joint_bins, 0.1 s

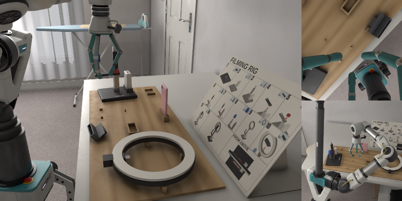R joints 148 40 -110 104 -57 91 35, 496 -101 202, -4 1 -100, -91 -41 4, 44, tips 0 -28 199, 25 15 200, -24 15 200. Torso joints 141. Base. Camera 707 -1001 476, -3 92 -39, 100 4 0

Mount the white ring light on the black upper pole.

127 137 126 127 121 131 121 65 128 128 128 128 128 128 128 128 128 128 128 128 128
